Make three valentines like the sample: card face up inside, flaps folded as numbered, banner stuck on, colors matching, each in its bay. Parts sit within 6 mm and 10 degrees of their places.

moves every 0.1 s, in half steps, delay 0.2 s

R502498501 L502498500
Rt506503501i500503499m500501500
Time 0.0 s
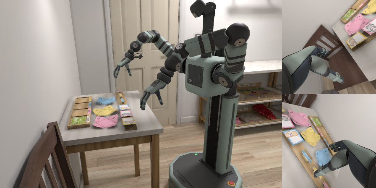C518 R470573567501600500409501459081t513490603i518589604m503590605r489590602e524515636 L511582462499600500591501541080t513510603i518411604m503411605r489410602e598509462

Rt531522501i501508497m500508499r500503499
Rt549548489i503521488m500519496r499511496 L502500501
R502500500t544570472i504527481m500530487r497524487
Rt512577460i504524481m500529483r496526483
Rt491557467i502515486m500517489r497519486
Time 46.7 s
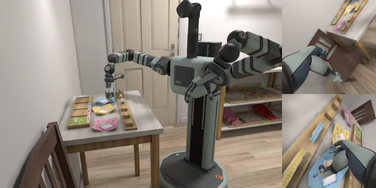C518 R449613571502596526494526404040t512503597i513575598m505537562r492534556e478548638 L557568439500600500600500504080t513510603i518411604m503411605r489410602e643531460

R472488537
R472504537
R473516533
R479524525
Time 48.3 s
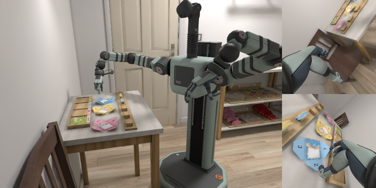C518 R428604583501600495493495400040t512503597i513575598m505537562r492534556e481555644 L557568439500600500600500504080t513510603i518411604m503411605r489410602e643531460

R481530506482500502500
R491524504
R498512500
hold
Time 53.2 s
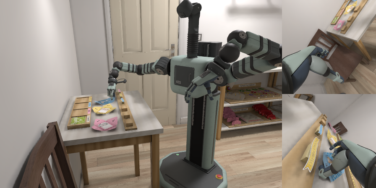C518 R449616578499597475493475403040t513503597i513575598m505537562r492534556e498581656 L557568439500600500600500504080t513510603i518411604m503411605r489410602e643531460

R490476490
R482472484
R474472477
R469482472
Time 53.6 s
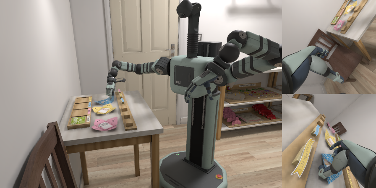C518 R447613576499597475493474404040t513503597i513575598m505537562r492534556e495579655 L557568439500600500600500504080t513510603i518411604m503411605r489410602e643531460

R466494469
R467510473
R472522476
R480526484
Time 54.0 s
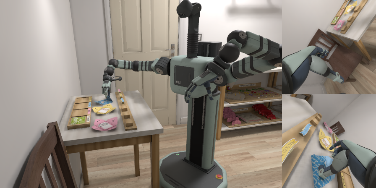C518 R441610570499597475493475404040t513503597i513575598m505537562r492534556e489571651 L557568439500600500600500504080t513510603i518411604m503411605r489410602e643531460

R490520490500500502500
R495490497502500501500
R496460499508500500500
R489448498522500499500
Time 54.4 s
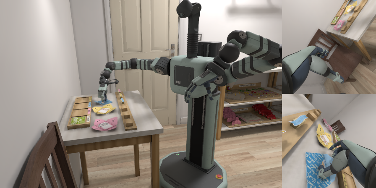C518 R436614567499597475493475403040t513503597i513575598m505537562r492534556e485566648 L557568439500600500600500504080t513510603i518411604m503411605r489410602e643531460

R481456498534500498500
R470470497540500497500
R465486498540500497500
R463500500540500497500
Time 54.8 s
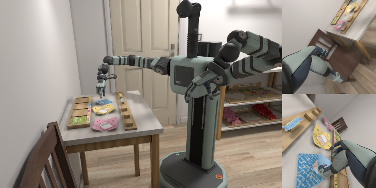C518 R434606567499599489493489401040t513503597i513575598m505537562r492534556e481557643 L557568439500600500600500504080t513510603i518411604m503411605r489410602e643531460

R466512502536500498500
R473522500529500500500
R484528500520500499500
R492520502510500500500
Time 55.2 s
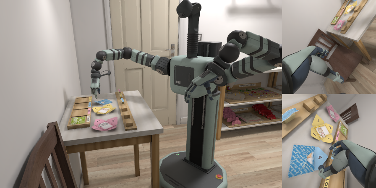C518 R426606567502599517494517402040t513503597i513575598m505537562r492534556e473542626 L557568439500600500600500504080t513510603i518411604m503411605r489410602e643531460

hold
hold
hold
R500516502500504500500
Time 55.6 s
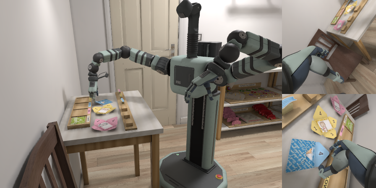C518 R423610568502596526494526404040t513503597i513575598m505537562r492534556e471540619 L557568439500600500600500504080t513510603i518411604m503411605r489410602e643531460

R501532504500508500500
R501532506
R499516504
R494506510
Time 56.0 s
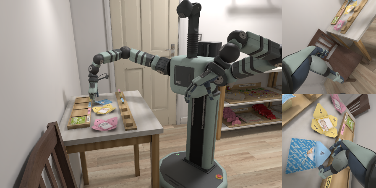C518 R423614568503596526491527404040t513503597i513575598m505537562r492534556e471542619 L557568439500600500600500504080t513510603i518411604m503411605r489410602e643531460

R491500516
R496498517
R501496512
R504492509
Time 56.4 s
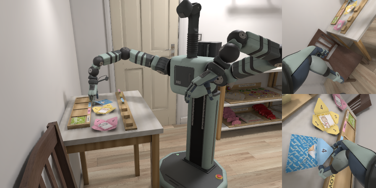C518 R422616569503596526490526404040t513503597i513575598m505537562r492534556e471543620 L557568439500600500600500504080t513510603i518411604m503411605r489410602e643531460

R508484508
R515474511
R522464515
R532464523
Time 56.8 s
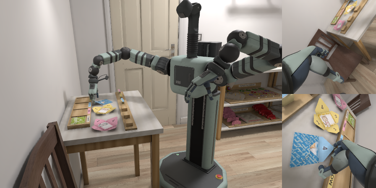C518 R422615572503596526490526404040t513503597i513575598m505537562r492534556e472543622 L557568439500600500600500504080t513510603i518411604m503411605r489410602e643531460

R538470530
R543484535
R547498536
R545516535
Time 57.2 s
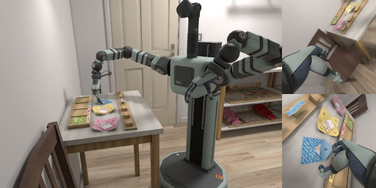C518 R428608576503597526490526404040t513503597i513575598m505537562r492534556e475542629 L557568439500600500600500504080t513510603i518411604m503411605r489410602e643531460

R538530530
R527534520
R517530510
R508520506
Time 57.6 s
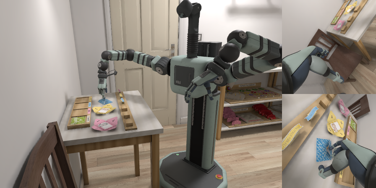C518 R436610583503597526490526404040t513503597i513575598m505537562r492534556e479549639 L557568439500600500600500504080t513510603i518411604m503411605r489410602e643531460

R505508503
R502484501
R502460500
R502444500
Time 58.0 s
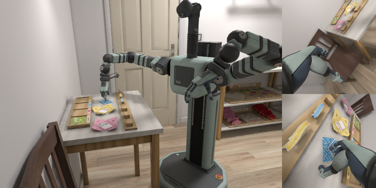C518 R438615585503596526490526404040t513503597i513575598m505537562r492534556e480553642 L557568439500600500600500504080t513510603i518411604m503411605r489410602e643531460

R504444501
R502464501
hold
hold
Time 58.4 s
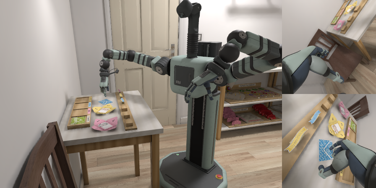C518 R438607585503597526490526404040t513503597i513575598m505537562r492534556e480550641 L557568439500600500600500504080t513510603i518411604m503411605r489410602e643531460

hold
hold
B500501500
B503506496
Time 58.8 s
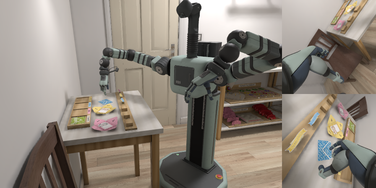C518 R438604585503596526490526404040t513503597i513575598m505537562r492534556e480549641 L557568439500600500600500504080t513510603i518411604m503411605r489410602e643531460

B507517489
B513530480
B518542473
B522550467
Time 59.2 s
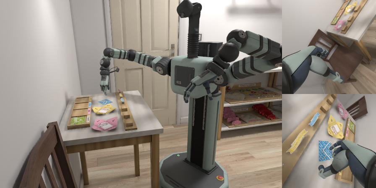C518 R440605584504597526488526404040t513503597i513575598m505537562r492534556e482549639 L555567437500600499600500502080t513510603i518411604m503411605r489410602e642531456

B524556463
B526559461
B527559461
B526557462
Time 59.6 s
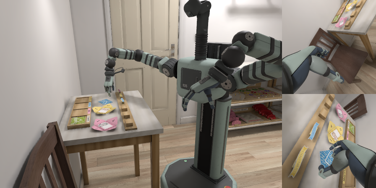C518 R450604575506596526479526406040t513503597i513575598m505537562r492534556e495548628 L550568417500600500600500493080t513510603i518411604m503411605r489410602e638531431

B523552465
B519544470
B514534478
B509522485
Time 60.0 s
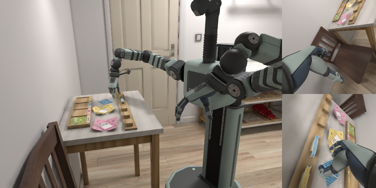C518 R458604565509596525469527409040t513503597i513575598m505537562r492534556e510549612 L541568397500600500598500482080t513510603i518411604m503411605r489410602e630531401

B504510493
R501500506
hold
hold
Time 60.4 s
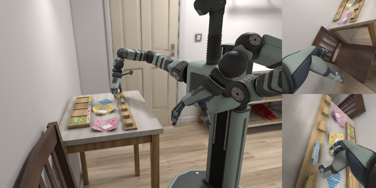C518 R461604562510596525466527410040t513503597i513575598m505537562r492534556e516549606 L538568391500600500598500478080t513510603i518411604m503411605r489410602e626531389

hold
hold
R506494499497512503500t500503496i500497496
R508492498491522504500t500507493i500493493 L502498501
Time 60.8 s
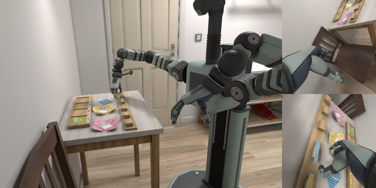C518 R461604563510596524466526410040t513503597i513575598m505537562r492534556e516549606 L538568392500600500598500478080t513510603i518411604m503411605r489410602e626531389

R508492498491522504500t500510494i500491494
R506496501495516503500t501511496i501490497
R504498499497514503500t501511499i501490500
R504498499497512503500t501509500i501492500
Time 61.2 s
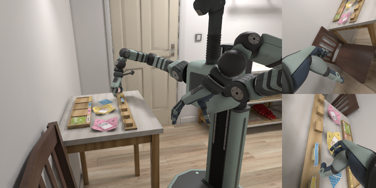C518 R462603562510598519454521414029t513511591i513568592m505537562r492534556e518553608 L538568392500600500598500478080t513510603i518411604m503411605r489410602e626531389

R504496499497512503500t500501499i500499499m500500499r500500499
R505498497496510501500t499495500i500499500m499500500r500500499
R505500495494510501500t500497500i500497500m500500501r500499500
R504500499495512503500t500501500m500500501r500500501
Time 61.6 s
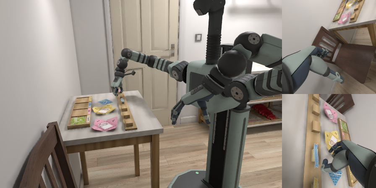C518 R463603561510598515446518418017t514519590i514560591m505537562r492534555e520557610 L538568391500600500598500478080t513510603i518411604m503411605r489410602e626531389

R509498502493524506500t501504500e517526512 Le498502500
R512498499490540510500t500505500e536534521
R516502500487556515500t500502500e547540526
R515500503484564520500i500497499m500500498r500500498e553542527
